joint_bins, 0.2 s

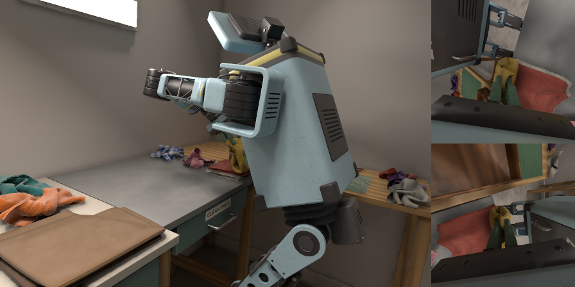R joints 101 49 -82 122 121 -105 -13, 277 -204 971, -64 -3 -76, -76 -4 64, 8. L joints 118 1 -101 95 135 -77 -3, 271 -81 971, -64 -4 -77, 77 5 -64, 8. Torso joints 434. Base. Camera -325 909 1192, 55 -81 -19, -82 -57 7

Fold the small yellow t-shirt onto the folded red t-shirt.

130 125 120 119 122 130 119 12 125 128 125 121 125 126 122 15 128 128 128 128
